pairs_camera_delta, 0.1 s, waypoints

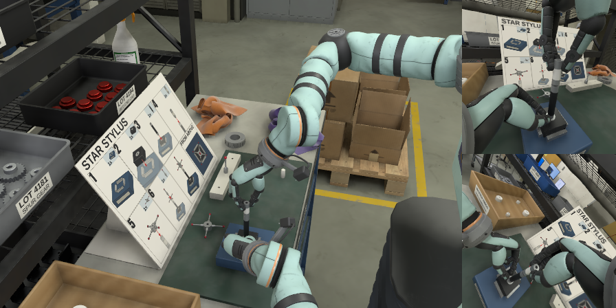R 33 102 920, 3 81 58, -100 4 0, 1, tips 10 32 104, 20 48 106, 5 43 104. L 29 188 962, 21 11 97, 96 15 -23, 0, tips 15 -32 105, 14 -46 105, 5 -37 61. Base. Camera 1649, -2 -81 -59

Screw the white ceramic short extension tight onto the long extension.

R: position x=-1 y=+2 z=-1 rotation rx=+1.3 ry=+15.3 rz=+11.9 grip=-1 thumb thumb_x=+0 thumb_y=+1 thumb_z=+0 index index_x=+1 index_y=-2 index_z=+0 middle middle_x=+0 middle_y=+0 middle_z=+0 | L: position x=+0 y=+3 z=+2 rotation rx=-0.3 ry=-0.1 rz=+0.1 grip=+1 thumb thumb_x=-2 thumb_y=+1 thumb_z=-1 index index_x=+0 index_y=-1 index_z=+0 middle middle_x=+0 middle_y=+0 middle_z=-1 | base forward=+1 left=+1 turn_left=+0.0
